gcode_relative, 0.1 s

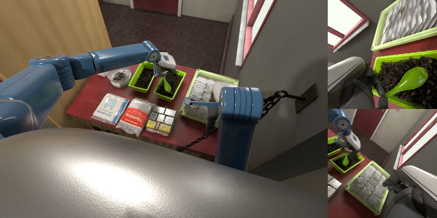R 507 -53 322, 0 0 -100, 100 0 0, 136, tips 21 -15 175, 30 148 177, 6 149 178, -18 150 173, -40 147 146. L 864 255 66, 13 26 -96, -65 75 11, 0, tips 25 -53 155, 27 -75 155, 9 -64 92, -14 -60 82, -31 -59 74. Camera 124 23 896, 51 16 -85, 30 -96 0

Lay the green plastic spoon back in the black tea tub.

T2 G91 G1 X0.0 Y-0.2 Z-0.9 A0.0 B0.0 C0.0 S0.5
